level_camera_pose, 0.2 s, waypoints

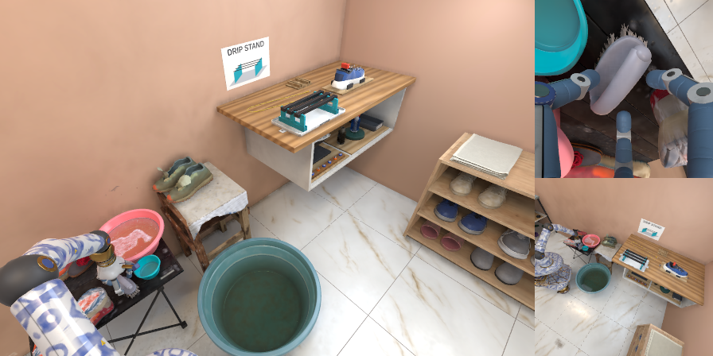R -604 910 491, -11 99 -3, -50 -8 -86, 55, tips 0 -36 147, 30 17 147, -30 17 146. Base. Camera 1409, -3 64 77, 100 5 0
R349728373489599497450492414055t500500500i500500500m500500500 B500500500

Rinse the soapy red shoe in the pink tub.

R349722372489599497450492414087t500483500i516509500m484509500 B500501500
